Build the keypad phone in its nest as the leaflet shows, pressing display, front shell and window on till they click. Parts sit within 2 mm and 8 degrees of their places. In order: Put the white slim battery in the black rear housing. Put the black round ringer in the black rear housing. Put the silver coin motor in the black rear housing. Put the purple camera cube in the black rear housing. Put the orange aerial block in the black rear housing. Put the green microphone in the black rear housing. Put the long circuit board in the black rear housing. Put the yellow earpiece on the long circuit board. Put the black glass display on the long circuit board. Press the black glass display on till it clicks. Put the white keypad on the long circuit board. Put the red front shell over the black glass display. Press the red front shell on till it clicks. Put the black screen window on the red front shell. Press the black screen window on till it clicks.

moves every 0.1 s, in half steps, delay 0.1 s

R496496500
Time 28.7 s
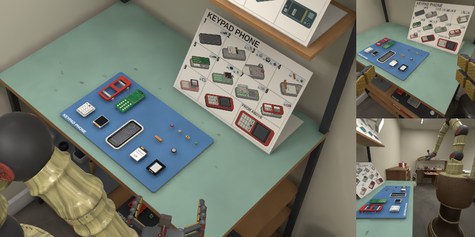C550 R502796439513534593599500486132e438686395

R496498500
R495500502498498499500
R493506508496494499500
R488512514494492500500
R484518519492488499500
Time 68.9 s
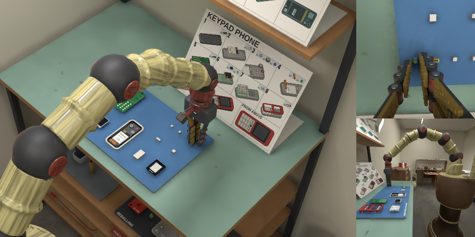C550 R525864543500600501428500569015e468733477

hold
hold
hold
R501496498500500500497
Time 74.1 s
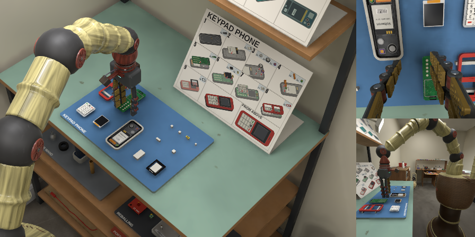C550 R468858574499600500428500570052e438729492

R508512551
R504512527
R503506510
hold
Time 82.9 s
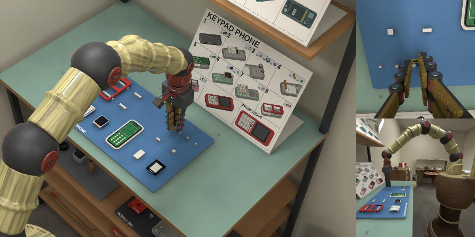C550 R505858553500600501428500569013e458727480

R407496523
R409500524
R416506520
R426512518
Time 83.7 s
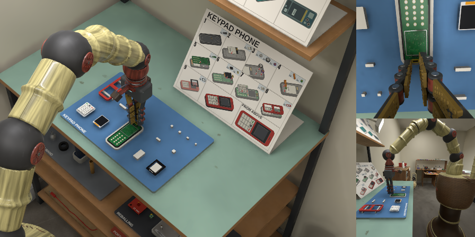C550 R476862561500600500428500569013e443724486

R501502498
hold
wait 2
R500498496
R500500496500500500505
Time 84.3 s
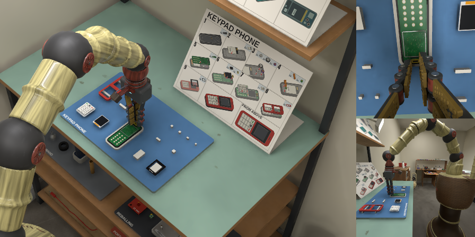C550 R476863561500600501428499569013e443725487

hold
hold
R499496497
hold
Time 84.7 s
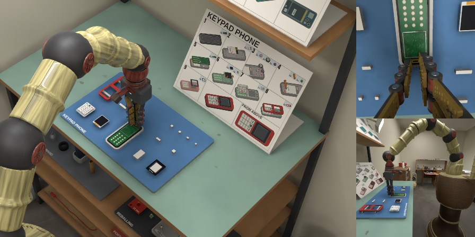C550 R476864561500600501428499569013e443726487

hold
hold
hold
R499490497
R497482497500500500526
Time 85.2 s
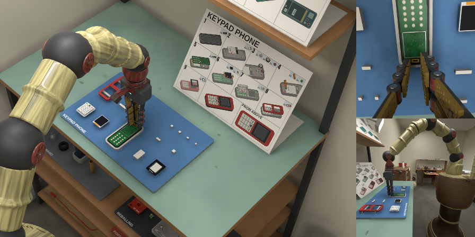C550 R476864561500600501428499569018e443725487

R486472498
R470470499
R447472502
R428480503
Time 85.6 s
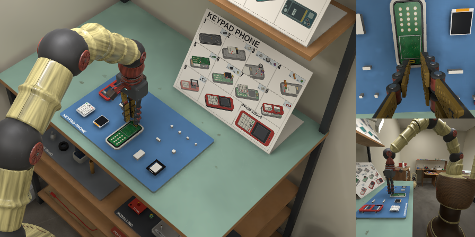C550 R472859561500600501428499569021e441723485

R415490502
R412496504
R422504501
R436508502
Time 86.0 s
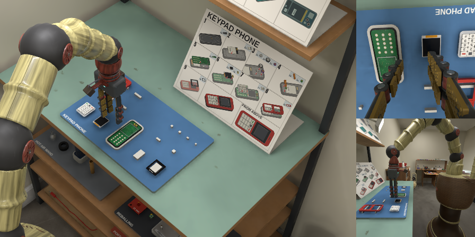C550 R454858562500600500428500569044e432719485

R460512499
R477514497
R491508496
hold
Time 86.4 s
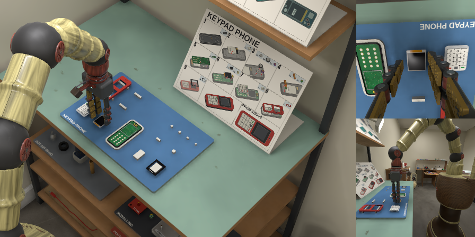C550 R447861563500600500428500569044e428720487

hold
hold
R499502497
R499508497
R497510497
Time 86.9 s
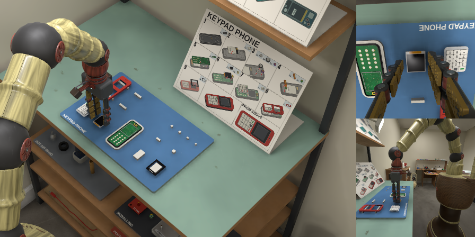C550 R446861563500600500428499569044e427720487

R499506497
hold
hold
R501496498502500501489
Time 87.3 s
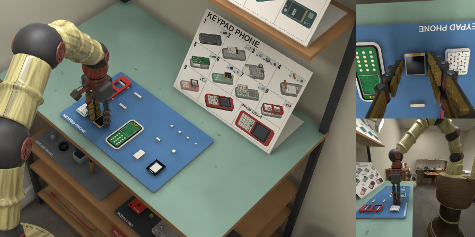C550 R446864563500600500428500569044e427721488

hold
hold
R500496496
hold
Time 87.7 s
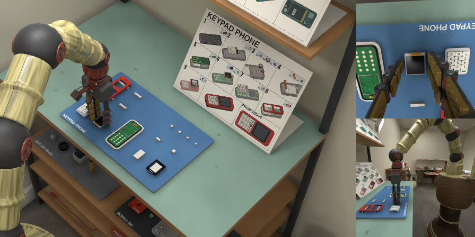C550 R446864563499600501428499569044e428721488

hold
hold
hold
R499490497500500500496
R501482496
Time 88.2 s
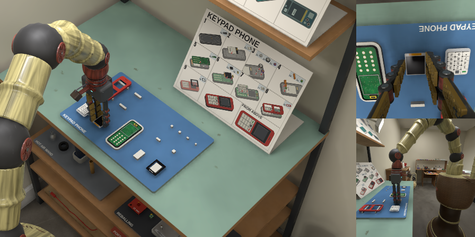C550 R446864563499600501428499569036e428721488

R514472493
R531466487
R558470478
R581480470
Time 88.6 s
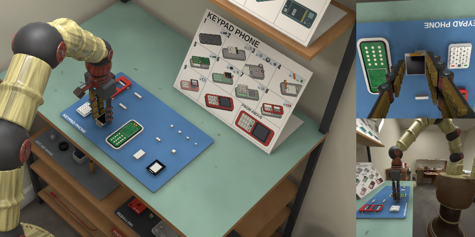C550 R450859561499600501428499569035e429719485

R586496468498498499500
R578508473
R553520480
R531522487501500498500
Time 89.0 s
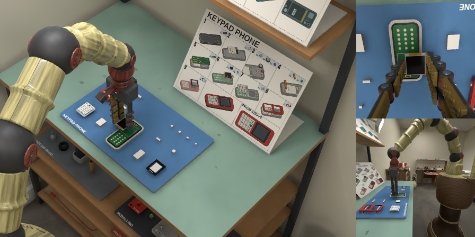C550 R467859556499600500427499569035e437718483

R513518490
R505508493
R500502496
R499498497
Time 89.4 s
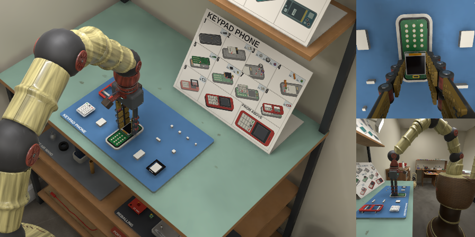C550 R470863555500600500427500568035e440721483

hold
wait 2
R501498498500500500510
R501498498500500500505
hold
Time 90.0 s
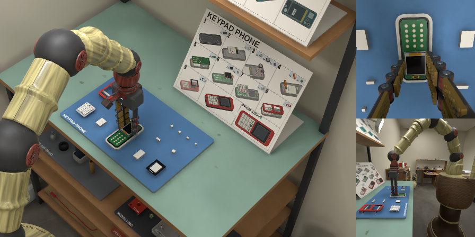C550 R470863555500600500427500569035e440721483

hold
hold
hold
hold
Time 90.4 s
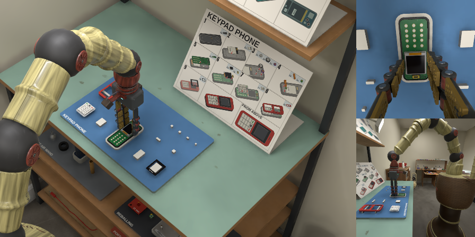C550 R470863555500600500427500569041e440721484

hold
R499492497
R499490497502500501475
R499490497
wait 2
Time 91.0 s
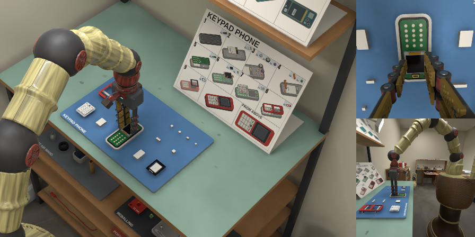C550 R470862555500600501427499569030e440720483

hold
hold
hold
R501502496
R501508496
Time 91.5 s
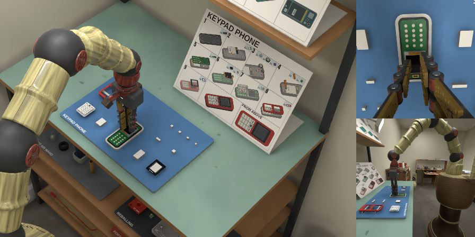C550 R470862555500600501427499569016e440720483

R500512496
R499510497
R499516497
R499518497
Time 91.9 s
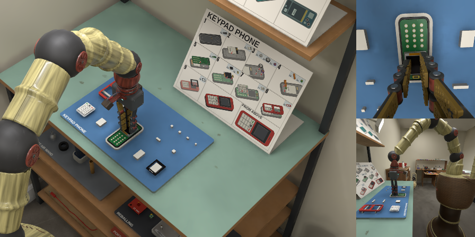C550 R470864555500600501427499569016e440721484

R499518497
hold
R499518497
hold
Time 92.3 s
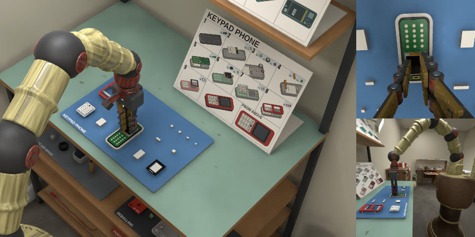C550 R470864555500600501427499569016e440722484

hold
R499500497500500500529
R496482499
R485470505
R470462511
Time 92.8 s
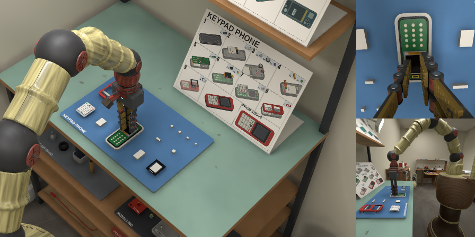C550 R470863556499600500427499569016e440722484

R446468521
R428478534
R420488543
R419492547500502500500
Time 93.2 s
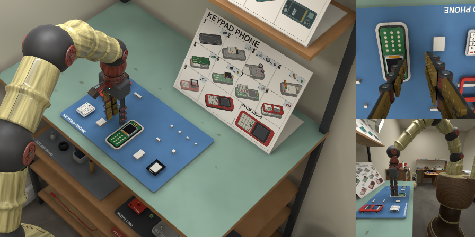C550 R460858560500600501427499569034e434719484

R417496546
R417498544
R426504539
R438510531
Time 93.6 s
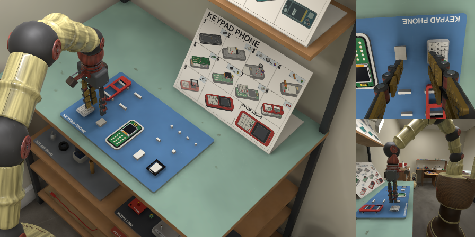C550 R441857571500600500428500569045e425721489

R459512520
R477510510
R490504503
hold
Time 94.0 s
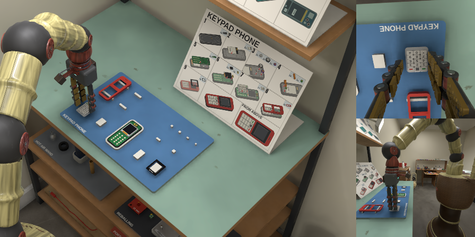C550 R433860576500600500428500569045e421725493

hold
R501496498
hold
R499502497
R497508497
